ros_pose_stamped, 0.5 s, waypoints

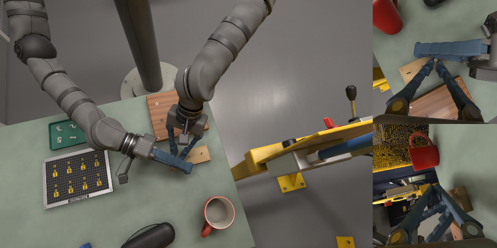R 765 37 54, 55 79 -27, -15 -22 -96, 0. L 714 24 38, 41 -29 -87, -58 -82 0, 7. Camera 842 2 670, -32 10 -94, 26 96 2
right_pose: {position: {x: 0.7647, y: 0.0372, z: 0.0539}, orientation: {x: -0.759, y: 0.238, z: -0.184, w: 0.577}}
right_gripper: {position: 0.0000}
left_pose: {position: {x: 0.7140, y: 0.0237, z: 0.0377}, orientation: {x: 0.921, y: -0.292, z: 0.245, w: 0.078}}
left_gripper: {position: 0.0068}

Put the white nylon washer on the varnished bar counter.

right_pose: {position: {x: 0.7646, y: 0.0383, z: 0.0540}, orientation: {x: -0.758, y: 0.240, z: -0.183, w: 0.578}}
right_gripper: {position: 0.0004}
left_pose: {position: {x: 0.7198, y: 0.0203, z: 0.0384}, orientation: {x: 0.921, y: -0.292, z: 0.245, w: 0.078}}
left_gripper: {position: 0.0084}
